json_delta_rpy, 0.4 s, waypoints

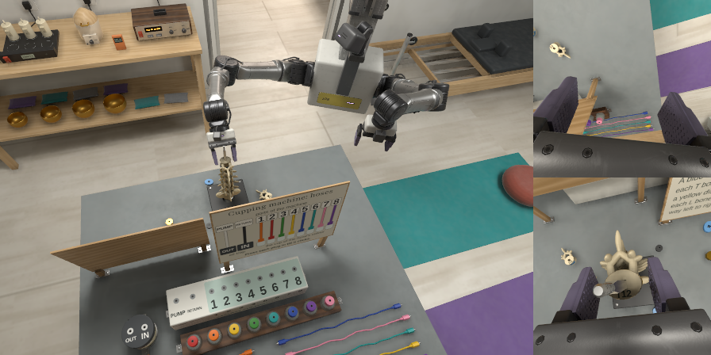R 675 -412 297, 63 32 -71, 44 -90 -1, 57. L 560 80 393, 0 0 -100, 0 100 0, 94. Base. Camera 1340 -191 1258, -54 -5 -84, -18 98 5

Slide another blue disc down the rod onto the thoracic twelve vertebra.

{"right": {"position": {"x": -7.8, "y": -4.6, "z": 5.8}, "grip": 0.61}, "left": {"position": {"x": 0.1, "y": 0.0, "z": 0.1}}, "base": {"forward": 0.2, "left": 0.1, "turn_left": 0.0}}
